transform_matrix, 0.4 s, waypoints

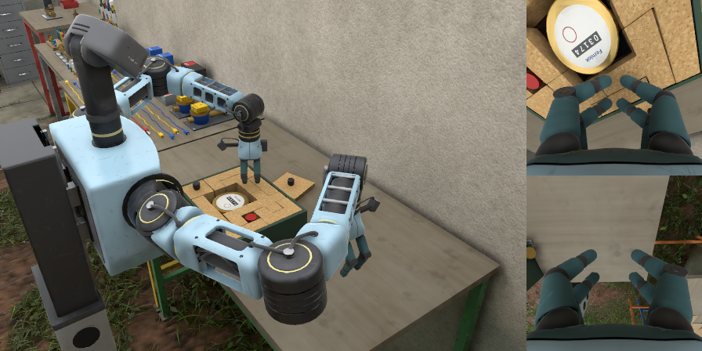R 402 -329 958, 0 0 -100, -1 -100 0, 44, tips 19 -31 131, 19 30 131, -19 30 131, -19 -31 131. L 450 120 915, -2 0 -100, 53 85 -1, 10, tips 19 15 128, 19 -11 127, -19 -10 127, -19 11 127. Base. Camera -142 -898 1660, 45 72 -53, 84 -55 -3
right matrix: 1.000 -0.009 -0.001 0.402 -0.009 -1.000 0.000 -0.329 -0.001 0.000 -1.000 0.958; gripper: 0.044; thumb: 0.019 -0.031 0.131; index: 0.019 0.030 0.131; middle: -0.019 0.030 0.131; ring: -0.019 -0.031 0.131
left matrix: -0.847 0.531 -0.015 0.450 0.531 0.847 -0.001 0.120 0.012 -0.009 -1.000 0.915; gripper: 0.010; thumb: 0.019 0.015 0.128; index: 0.019 -0.011 0.127; middle: -0.019 -0.010 0.127; ring: -0.019 0.011 0.127
base: 0.000 0.000 0.000

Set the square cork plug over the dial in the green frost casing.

right matrix: 1.000 0.000 -0.003 0.402 0.000 -1.000 0.001 -0.329 -0.003 -0.001 -1.000 0.958; gripper: 0.045; middle: -0.019 0.029 0.131; ring: -0.019 -0.030 0.130
left matrix: -0.983 -0.186 0.004 0.576 -0.186 0.983 -0.002 0.139 -0.003 -0.003 -1.000 0.890; gripper: 0.029; thumb: 0.019 0.023 0.131; index: 0.019 -0.023 0.131; middle: -0.019 -0.023 0.131; ring: -0.019 0.023 0.131
